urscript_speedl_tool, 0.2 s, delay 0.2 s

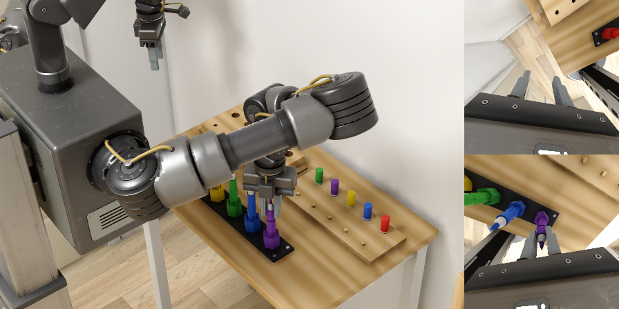R 31 1202 1258, 1 100 0, 97 0 -25, 18. L -248 1085 1720, 1 100 0, -11 0 -99, 45. Base. Camera 1316, -3 64 77, 100 5 0

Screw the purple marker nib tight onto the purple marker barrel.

speedl(in_tool([0.000, 0.000, 0.000, 0.02, -0.04, 0.05]), a=5) # right
rq_move(178) # right
speedl(in_tool([0.000, 0.000, 0.000, 0.00, 0.00, 0.00]), a=5) # left
rq_move(151) # left
set_base([0.000, 0.000, 0.00])
